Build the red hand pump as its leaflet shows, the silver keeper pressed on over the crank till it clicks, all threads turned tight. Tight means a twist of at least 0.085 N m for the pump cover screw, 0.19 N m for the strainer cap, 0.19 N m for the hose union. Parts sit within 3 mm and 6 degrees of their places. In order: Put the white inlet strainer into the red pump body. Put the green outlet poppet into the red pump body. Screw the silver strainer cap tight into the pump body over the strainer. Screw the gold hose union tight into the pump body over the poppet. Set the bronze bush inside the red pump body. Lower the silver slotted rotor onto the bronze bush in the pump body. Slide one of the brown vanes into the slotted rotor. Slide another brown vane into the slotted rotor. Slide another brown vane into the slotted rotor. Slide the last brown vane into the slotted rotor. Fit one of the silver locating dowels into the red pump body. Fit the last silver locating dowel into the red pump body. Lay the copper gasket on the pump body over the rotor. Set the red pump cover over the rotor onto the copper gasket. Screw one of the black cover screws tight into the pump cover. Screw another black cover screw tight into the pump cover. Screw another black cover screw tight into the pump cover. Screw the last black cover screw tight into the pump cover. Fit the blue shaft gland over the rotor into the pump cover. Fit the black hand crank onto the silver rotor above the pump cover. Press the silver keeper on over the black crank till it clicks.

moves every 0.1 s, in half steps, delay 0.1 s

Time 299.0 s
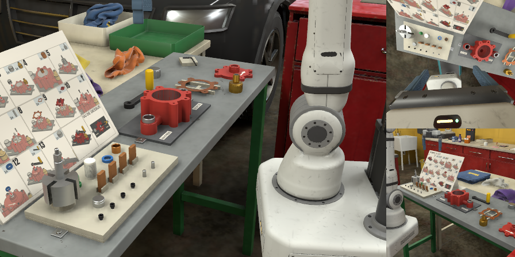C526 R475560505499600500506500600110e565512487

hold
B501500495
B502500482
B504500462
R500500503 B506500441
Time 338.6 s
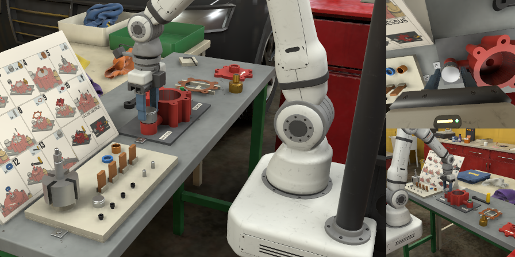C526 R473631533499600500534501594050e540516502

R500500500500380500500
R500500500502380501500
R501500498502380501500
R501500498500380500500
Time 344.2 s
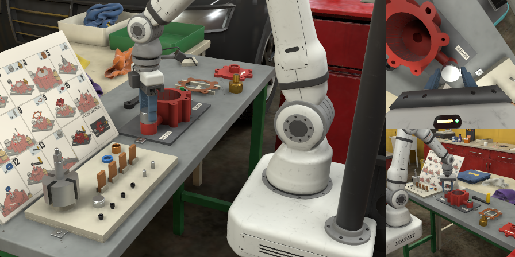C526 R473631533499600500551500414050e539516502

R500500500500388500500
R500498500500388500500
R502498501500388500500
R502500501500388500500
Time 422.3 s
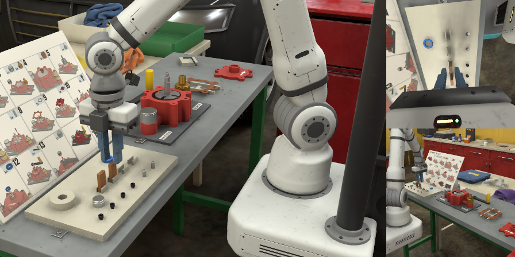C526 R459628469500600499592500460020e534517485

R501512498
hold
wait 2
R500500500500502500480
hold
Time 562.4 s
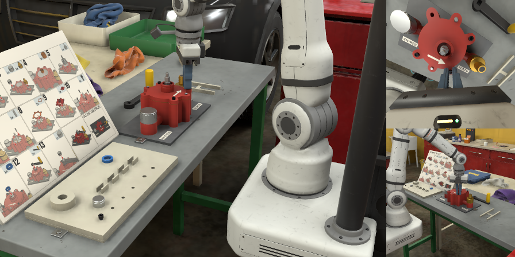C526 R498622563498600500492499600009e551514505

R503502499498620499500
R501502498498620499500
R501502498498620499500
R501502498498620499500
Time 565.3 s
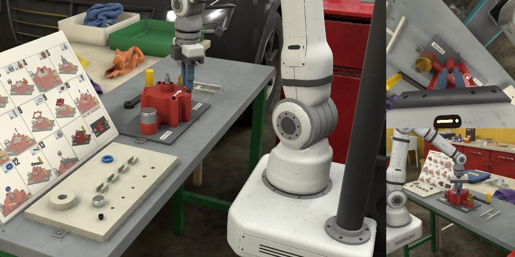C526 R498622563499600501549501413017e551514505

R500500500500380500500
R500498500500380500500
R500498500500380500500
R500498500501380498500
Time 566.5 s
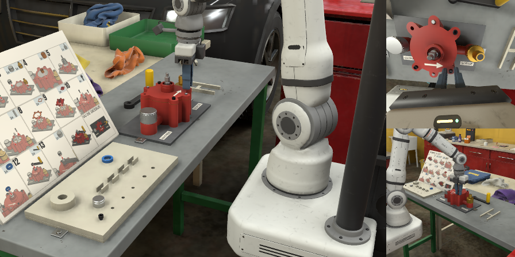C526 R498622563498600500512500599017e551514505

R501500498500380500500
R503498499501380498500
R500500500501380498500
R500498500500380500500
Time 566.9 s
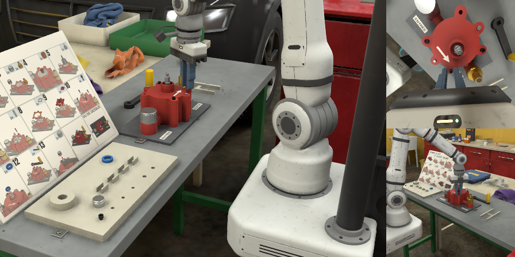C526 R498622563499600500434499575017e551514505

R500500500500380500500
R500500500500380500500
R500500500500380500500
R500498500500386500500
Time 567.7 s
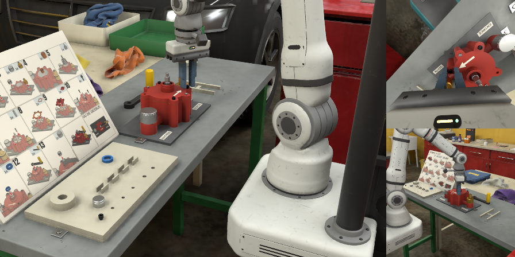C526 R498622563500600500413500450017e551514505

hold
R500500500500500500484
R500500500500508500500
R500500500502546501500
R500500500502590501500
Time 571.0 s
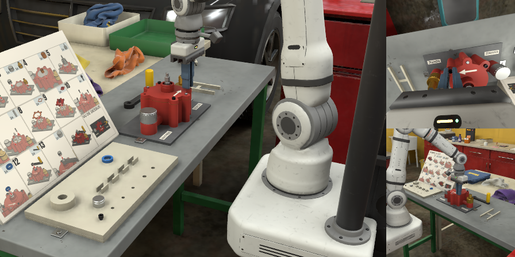C526 R498622563499600500447499415009e551514505

hold
hold
R499500502500452500510
R499500502502406501507
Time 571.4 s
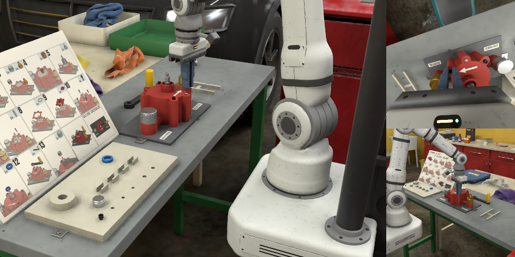C526 R498622563499600499443499418009e551514505

R500500500502380501500
R501498498500380500500
R500498500500380500500
R499500502500380500500
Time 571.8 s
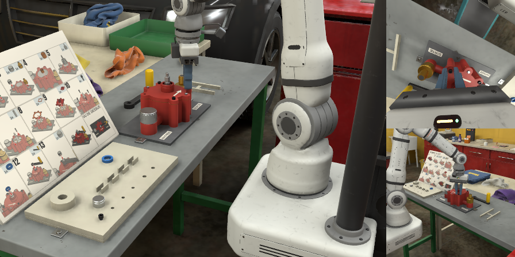C526 R498622563500600500520500402016e551514505

R500500500500380500500
R501500498498380499500
R500500500498380499500
R500500500500380500500
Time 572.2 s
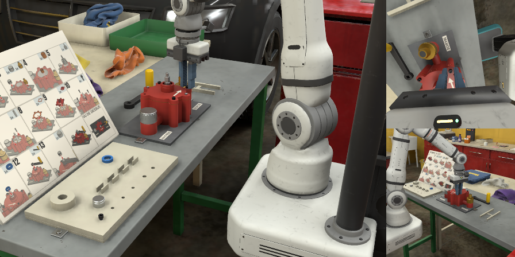C526 R498622563500600500586500450016e551514505

R500500500500380500500
R500498500500380500500
R500498500500380500500
R500500500500380500500
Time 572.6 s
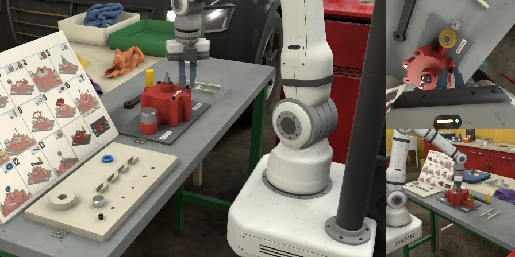C526 R498622563500600501595500530016e551514505

R501500498498380499500
R500500500498380499500
R500500500500380500500
R500500500499380502500
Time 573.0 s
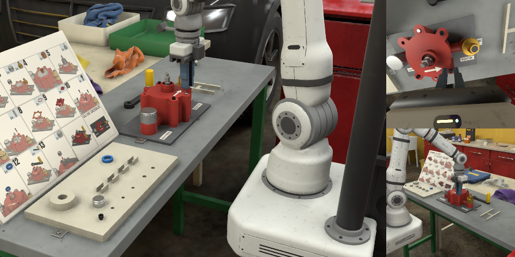C526 R498622563500600500541500591016e551514505

R500498500500380500500
R499500502500380500500
R500500500500380500500
R502500501500380500500
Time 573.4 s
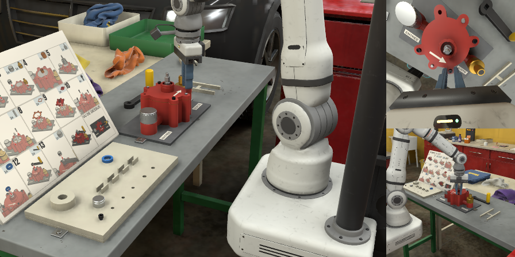C526 R498622563499600500460499592016e551514505

R502498501500380500500
R500498500500380500500
R500500500500380500500
R500500500500380500500
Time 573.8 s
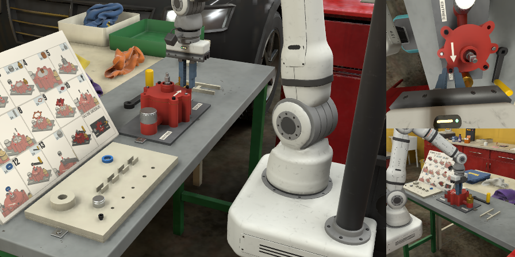C526 R498622563500600500405499532016e551514505

R501500498500380500500
R500500500500388500500
R500500500500426500500
hold
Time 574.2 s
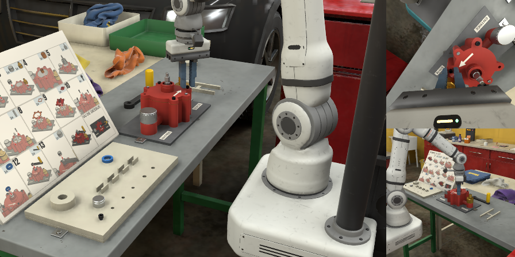C526 R498622563500600501411500455016e551514505

hold
hold
R500500500500500500484
R500500500500508500500
R500500500500548500500
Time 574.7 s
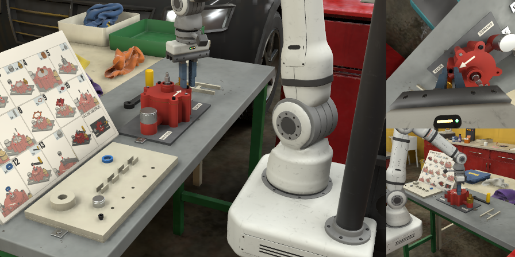C526 R498622563500600500414500450016e551514505

R500500500500590500500
R500500500500614500500
R500500500500618500500
R500500500500620500500
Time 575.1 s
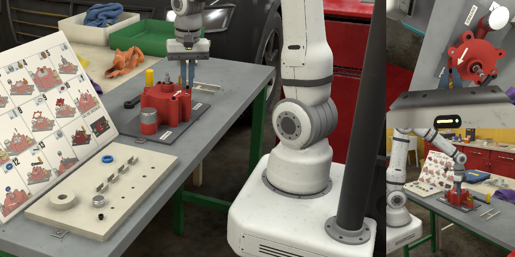C526 R498622563499600500400499498008e551514505

R500500500500620500500
R500500500500620500500
R500500500500620500500
R500500500500620500500
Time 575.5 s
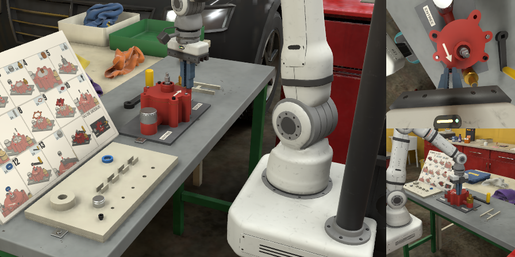C526 R498622563499600500432499573008e551514505

R500500500500620500500
R500500500500620500500
R500500500500620500500
R500500500500620500500
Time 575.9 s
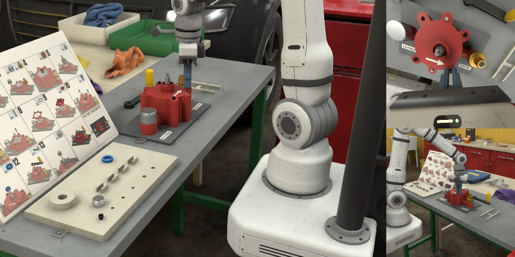C526 R498622563499600500508500600008e551514505

R500500500500620500500
R500500500500620500500
R500500500500620500500
R500500500500620500500
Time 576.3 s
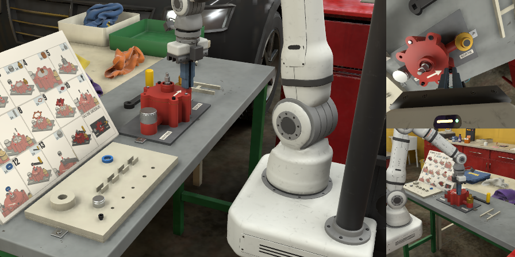C526 R498622563499600500580500560008e551514505

R500500500500620500500
R500500500500620500500
R500500500500620500500
R500500500500620500500
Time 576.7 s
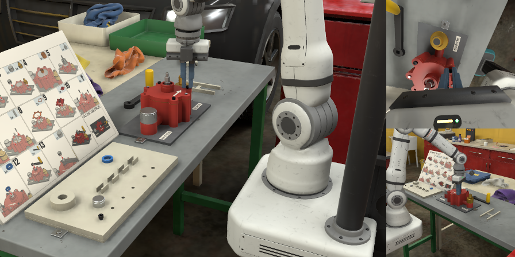C526 R498622563499600500598501481008e551514505

R500500500500620500500
R500500500500620500500
R500500500500620500500
R500500500500620500500
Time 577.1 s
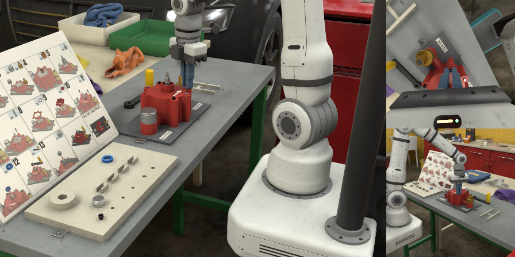C526 R498622563499600500552501415008e551514505

R500500500500620500500
R500500500500620500500
R500500500500612500500
R501500498500574500500
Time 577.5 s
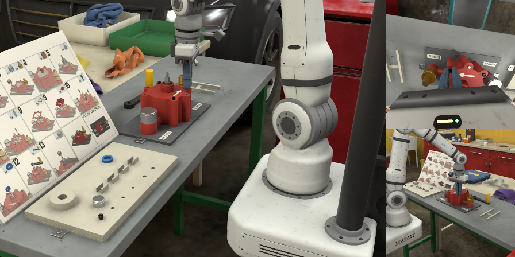C526 R498622563499600500471500404008e551514505

hold
hold
R501500498498500499500
hold
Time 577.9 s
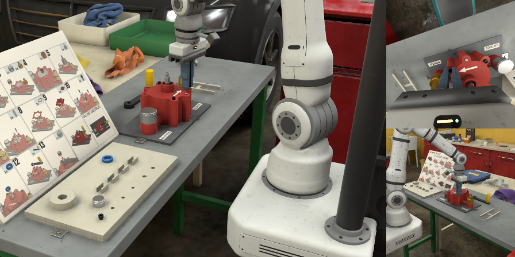C526 R498622563499600500442500419008e551514505

hold
R501500498500452500510
R501500498500406500508
R500500500500382500500
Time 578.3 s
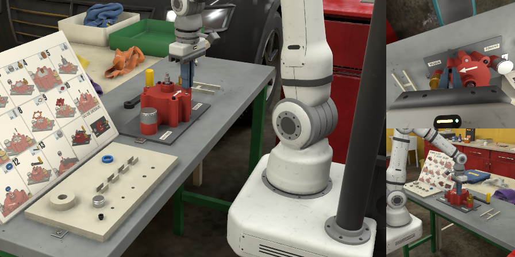C526 R498622563499600500450500413008e551514505

R500500500500380500500
R500498500500380500500
R500498500500380500500
R500500500500380500500
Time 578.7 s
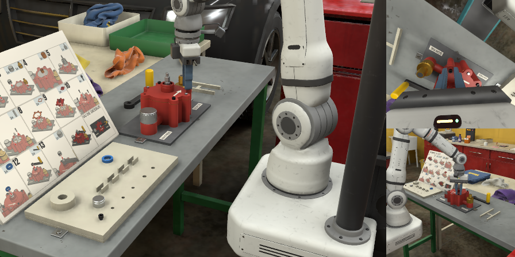C526 R498622563500600500530501405016e551514505

R500500500498380499500
R500500500498380499500
R500500500500380500500
R500500500500380500500
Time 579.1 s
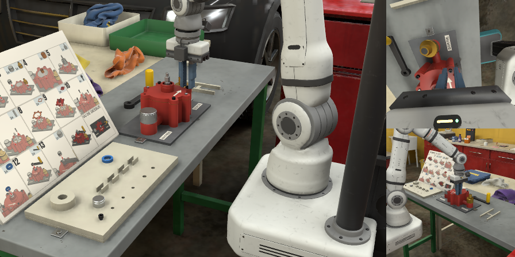C526 R498622563500600500591500459016e551514505

R500498500500380500500
R500498500500380500500
R500500500500380500500
R500500500498380499500
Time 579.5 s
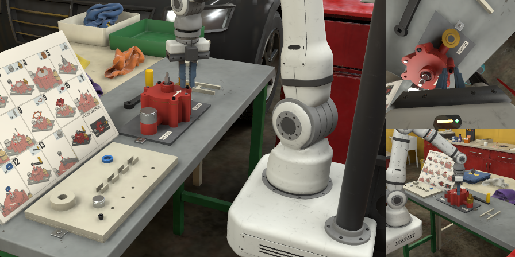C526 R498622563500600501592500540016e551514505

R500500500498380499500
R500500500500380500500
R502500501500380500500
R500500500500380500500
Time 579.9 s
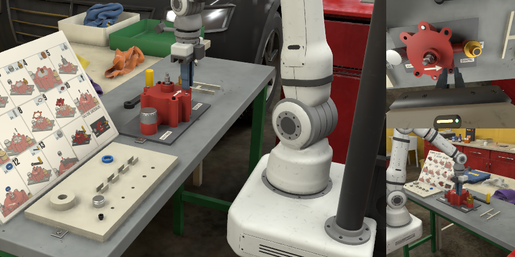C526 R498622563500600500532500595016e551514505

R500500500500380500500
R500500500500380500500
R500498500500380500500
R500500500500380500500
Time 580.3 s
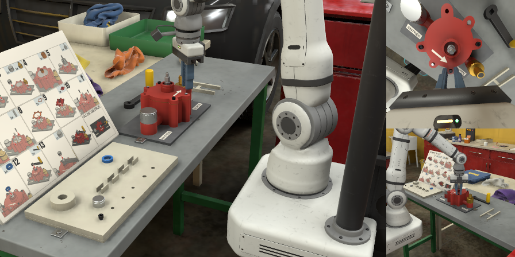C526 R498622563499600501451499587016e551514505

R500500500500380500500
R501500498500380500500
R500500500500380500500
R500500500498380499500
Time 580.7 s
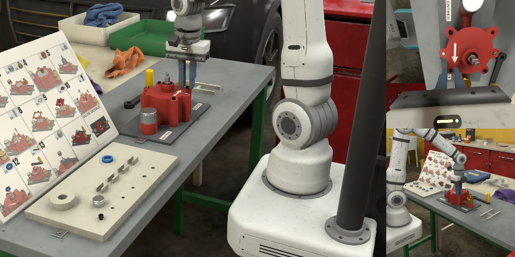C526 R498622563499600501402499522016e551514505

R500500500498386499500
R500500500500426500500
R500500500499470502500
hold
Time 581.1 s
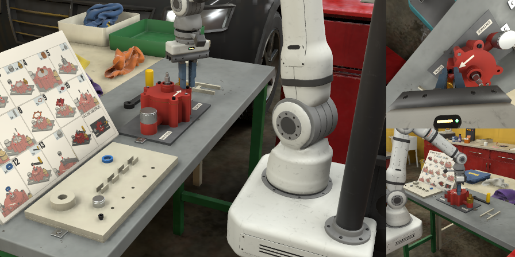C526 R498622563500600500413500451016e551514505

R500498500500500500500
hold
hold
R502500501500502500484
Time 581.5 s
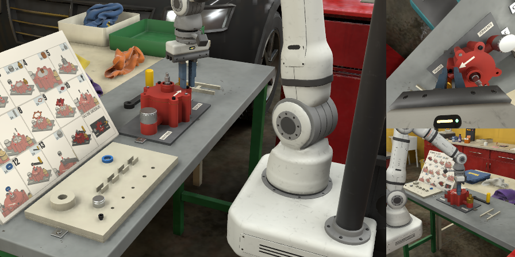C526 R498622563500600500414500449016e551514505

R500500500500510500500
R500500500500546500500
R500500500500588500500
R500500500500614500500
